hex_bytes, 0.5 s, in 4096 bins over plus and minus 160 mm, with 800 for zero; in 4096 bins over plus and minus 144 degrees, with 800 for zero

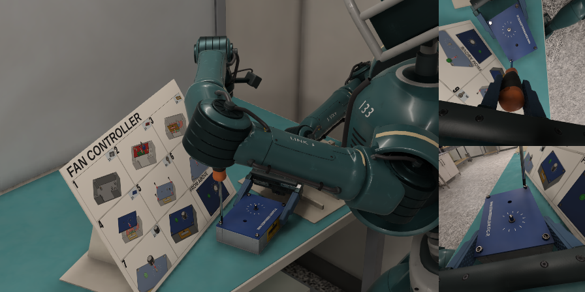R 70 903 1304, -46 39 -80, -87 0 50, 100. L -15 719 1243, 3 100 -1, 32 -2 -95, 33. Base. Camera 1783, -1 49 87, 100 2 0

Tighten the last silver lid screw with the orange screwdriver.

8008008008008008002E87FB7F18028157FC470FFF800800800
